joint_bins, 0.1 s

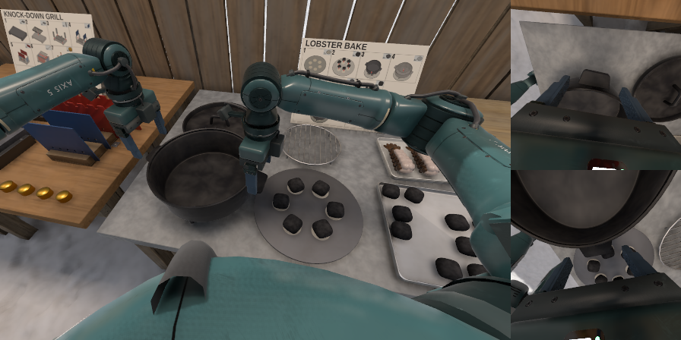R joints 74 34 -75 109 80 -101 17, 415 -109 148, 0 -1 -100, 83 -56 0, 92. L joints 86 22 -86 62 -94 90 -84, 588 145 153, 0 -1 -100, 82 -57 1, 92. Torso joints 321. Base. Camera 105 -19 526, 64 -16 -75, -25 -97 0

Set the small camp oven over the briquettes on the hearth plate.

125 129 126 128 125 131 126 189 126 129 127 128 127 125 128 195 128 128 128 128
